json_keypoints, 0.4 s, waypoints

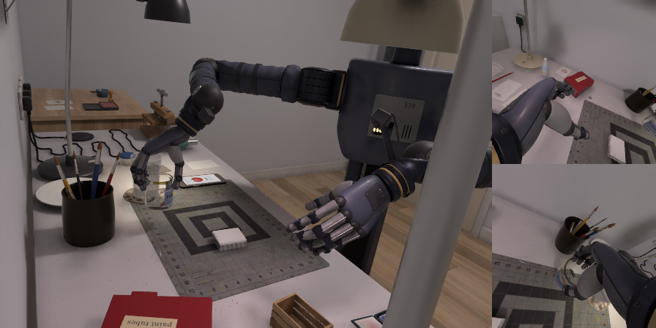R 448 -509 106, 11 7 -99, 51 -86 0, 56, tips 15 13 124, 21 82 125, 4 85 125, -13 78 122, -27 79 109. L 577 -172 170, -12 -78 -62, -99 15 0, 88, tips 15 5 124, 21 -98 125, 4 -98 125, -12 -99 122, -28 -99 105. Camera 1129 -154 454, -91 -21 -35, -26 96 11
{"right": {"points": [435.1, -517.6, 225.0, 429.3, -476.9, 106.1, 467.6, -542.0, 105.9], "thumb": [15.0, 12.9, 124.3], "index": [21.2, 82.2, 125.3], "middle": [3.7, 84.8, 125.4], "ring": [-12.6, 78.5, 121.8], "little": [-27.3, 79.3, 109.1]}, "left": {"points": [590.6, -78.5, 244.2, 523.3, -163.8, 169.9, 630.0, -179.8, 170.0], "thumb": [15.0, 4.9, 124.5], "index": [21.0, -98.1, 125.4], "middle": [4.3, -98.0, 125.3], "ring": [-12.3, -98.7, 121.7], "little": [-27.6, -98.6, 105.1]}}

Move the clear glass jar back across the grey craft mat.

{"right": {"points": [403.3, -582.4, 203.6, 398.5, -548.2, 84.8, 433.6, -597.6, 84.6], "thumb": [14.8, 33.0, 121.3], "index": [20.2, 70.3, 124.3], "middle": [4.6, 76.6, 124.2], "ring": [-12.2, 77.0, 121.5], "little": [-27.2, 79.1, 109.1]}, "left": {"points": [590.6, -78.2, 244.3, 523.1, -163.4, 169.9, 630.5, -179.5, 170.1], "thumb": [15.2, 5.5, 124.4], "index": [20.9, -98.3, 125.4], "middle": [4.3, -98.1, 125.3], "ring": [-12.3, -99.2, 121.7], "little": [-27.5, -98.8, 105.0]}}
